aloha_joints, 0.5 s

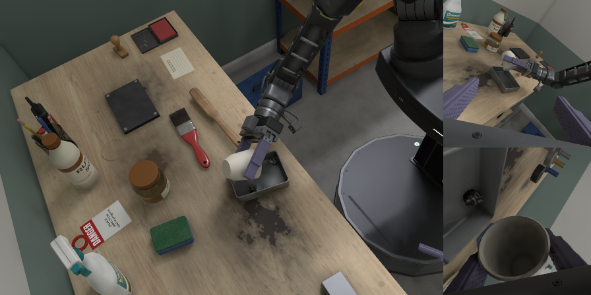R joints -29 47 -42 114 -41 -62 69, 679 -84 93, 82 53 -22, -26 69 68, 71. L joints -75 -62 -74 111 -12 58 131, 469 258 248, 42 -86 -28, -79 -50 36, 110. Torso joints 572. Camera 832 351 920, -15 -53 -83, -86 48 -15
[-1.307, -1.079, -1.286, 1.944, -0.201, 1.020, 2.284, 1.00, -0.514, 0.820, -0.732, 1.998, -0.716, -1.082, 1.202, 0.65, 0.572]

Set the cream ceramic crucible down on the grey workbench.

[-1.307, -1.079, -1.286, 1.944, -0.201, 1.020, 2.284, 1.00, -0.531, 0.762, -0.637, 2.036, -0.565, -0.954, 1.432, 0.56, 0.572]
